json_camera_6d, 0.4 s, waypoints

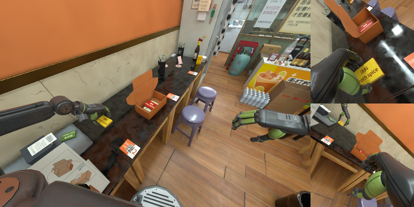R 335 109 386, -21 58 79, -77 -60 24, 56, tips 15 12 125, 21 82 125, 4 82 125, -12 83 121, -28 85 109. L -306 95 612, 0 72 69, -57 56 -59, 48, tips 17 -13 124, 21 -77 125, 4 -76 125, -12 -75 121, -28 -71 109. Base. Camera 648, 0 -72 -70
{"right": {"position": [0.335, 0.109, 0.386], "rotation": [-0.609, 0.555, -0.566, -0.765, -0.599, 0.236], "gripper": 0.056, "thumb": [0.015, 0.012, 0.125], "index": [0.021, 0.082, 0.125], "middle": [0.004, 0.082, 0.125], "ring": [-0.012, 0.083, 0.121], "little": [-0.028, 0.085, 0.109]}, "left": {"position": [-0.306, 0.095, 0.612], "rotation": [0.820, 0.398, -0.412, -0.573, 0.564, -0.595], "gripper": 0.048, "thumb": [0.017, -0.013, 0.124], "index": [0.021, -0.077, 0.125], "middle": [0.004, -0.076, 0.125], "ring": [-0.012, -0.075, 0.121], "little": [-0.028, -0.071, 0.109]}, "base": [0.000, 0.000, 0.000]}

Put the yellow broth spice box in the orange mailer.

{"right": {"position": [0.335, 0.109, 0.386], "rotation": [-0.609, 0.555, -0.567, -0.765, -0.600, 0.235], "gripper": 0.056, "thumb": [0.015, 0.012, 0.125], "index": [0.021, 0.082, 0.125], "middle": [0.004, 0.082, 0.125], "ring": [-0.012, 0.083, 0.121], "little": [-0.027, 0.085, 0.109]}, "left": {"position": [-0.158, 0.079, 0.661], "rotation": [0.793, 0.423, -0.438, -0.609, 0.551, -0.570], "gripper": 0.033, "thumb": [0.017, -0.045, 0.116], "index": [0.021, -0.059, 0.121], "middle": [0.004, -0.064, 0.122], "ring": [-0.013, -0.071, 0.121], "little": [-0.027, -0.071, 0.109]}, "base": [0.000, 0.000, 0.000]}
